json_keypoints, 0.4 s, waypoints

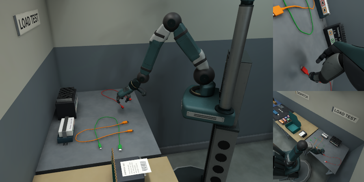R 547 42 61, 28 -36 -89, 80 61 0, 20, tips 15 22 124, 15 70 126, 6 43 74. Base. Camera 51 1136 705, 31 -85 -43, -94 -34 0
{"arm": {"points": [513.4, 85.7, 167.2, 531.1, 30.2, 60.4, 562.8, 54.4, 60.6], "thumb": [15.3, 21.9, 124.1], "index": [15.3, 70.1, 125.7], "middle": [6.3, 43.5, 74.1]}, "base": [0.0, 0.0, 0.000]}

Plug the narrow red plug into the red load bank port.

{"arm": {"points": [522.1, 73.9, 130.3, 546.4, 22.0, 24.3, 565.3, 36.0, 24.3], "thumb": [15.7, 30.8, 122.6], "index": [16.3, 60.4, 123.7], "middle": [6.3, 43.5, 73.1]}}
